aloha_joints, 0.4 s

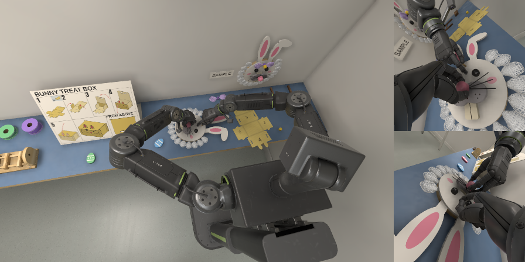R joints 81 16 -109 84 103 -32 -30, 479 79 23, 0 4 -100, 6 100 4, 0, tips 28 66 79, 23 92 102, 5 34 54, -9 31 49, -19 31 46. L joints 97 56 -123 105 112 -33 -41, 473 187 56, -1 3 -100, -31 95 3, 19, tips 15 -24 104, 21 -55 106, 5 -55 105, -8 -34 49, -18 -33 44. Torso joints 762. Base. Camera 20 296 1019, 39 -14 -91, -20 -98 7
[1.694, 0.975, -2.144, 1.829, 1.947, -0.569, -0.715, 0.23, 0.015, -0.024, 0.104, 0.021, -0.055, 0.106, 0.005, -0.055, 0.105, -0.008, -0.034, 0.049, -0.018, -0.033, 0.044, 1.422, 0.280, -1.904, 1.463, 1.805, -0.551, -0.520, 0.00, 0.028, 0.066, 0.079, 0.023, 0.092, 0.102, 0.005, 0.034, 0.054, -0.009, 0.031, 0.049, -0.019, 0.031, 0.046, 0.762, 0.000, 0.000, 0.000]

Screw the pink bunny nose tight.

[1.535, 0.818, -1.914, 1.500, 2.266, -1.146, -1.614, 0.07, 0.015, -0.023, 0.104, 0.021, -0.054, 0.106, 0.005, -0.054, 0.105, -0.008, -0.034, 0.050, -0.018, -0.033, 0.045, 1.434, 0.265, -1.920, 1.455, 1.794, -0.567, -0.501, 0.00, 0.028, 0.066, 0.079, 0.022, 0.077, 0.106, 0.005, 0.034, 0.054, -0.009, 0.031, 0.049, -0.018, 0.031, 0.045, 0.758, 0.000, 0.000, 0.000]
